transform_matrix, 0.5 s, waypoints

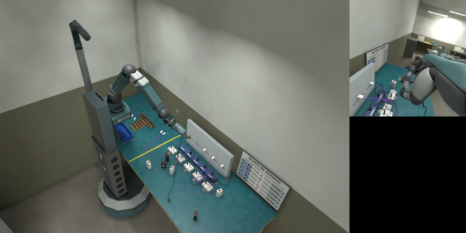R 267 -613 411, 44 -27 -86, -20 -96 20, 4, tips 18 33 107, 19 59 109, 6 45 63. Base. Camera -580 -1473 1617, 49 58 -65, 77 -64 1
matrix: 0.877 -0.202 0.436 0.267 -0.085 -0.958 -0.274 -0.613 0.473 0.204 -0.857 0.411; gripper: 0.004; thumb: 0.018 0.033 0.107; index: 0.019 0.059 0.109; middle: 0.006 0.045 0.063
base: 0.000 0.000 0.000

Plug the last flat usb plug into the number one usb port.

matrix: 0.933 0.138 0.332 0.340 0.214 -0.955 -0.205 -0.541 0.289 0.262 -0.921 0.381; gripper: 0.000; thumb: 0.021 0.048 0.099; index: 0.022 0.043 0.099; middle: 0.006 0.046 0.062
